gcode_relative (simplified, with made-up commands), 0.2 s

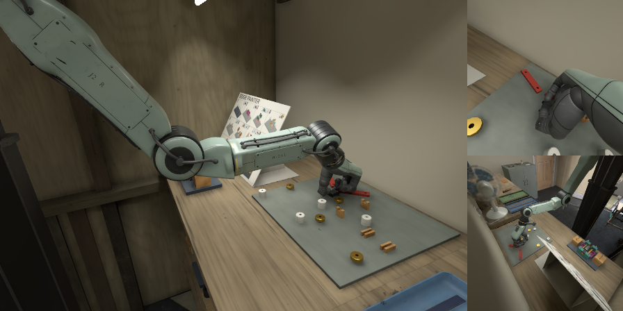R 729 200 846, -7 20 -98, 93 36 0, 9, tips 23 35 129, 24 75 131, 8 52 86, -13 49 76. Base. Camera 383 -501 1277, 6 93 -37, 99 -9 -7

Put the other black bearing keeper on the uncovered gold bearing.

G91 G1 X-0.4 Y-0.1 Z3.6 A0.0 B0.0 C0.0 S0.0
M100 (thumb) 0.1 2.8 -1.0
M100 (index) 0.2 -1.4 -0.1
M100 (middle) 0.0 0.3 -3.7
M100 (ring) 0.0 0.1 -1.9
